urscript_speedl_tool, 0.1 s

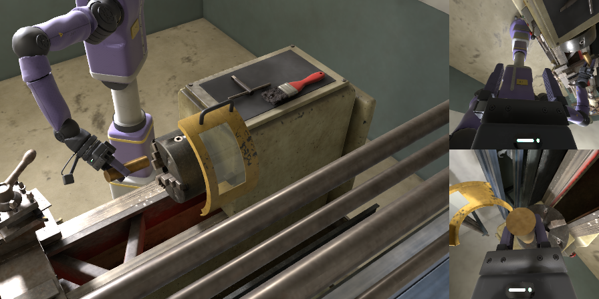R -256 885 849, 76 57 -31, -49 82 31, 32. L -23 536 1295, 0 100 0, -18 0 -98, 68. Camera 2093, 1 68 73, 100 -1 0

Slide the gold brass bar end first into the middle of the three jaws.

speedl(in_tool([0.018, 0.180, 0.089, -0.05, -0.01, 0.65]), a=5) # right
rq_move(254) # right
speedl(in_tool([0.005, -0.004, 0.002, 0.00, 0.00, 0.00]), a=5) # left
rq_move(0) # left
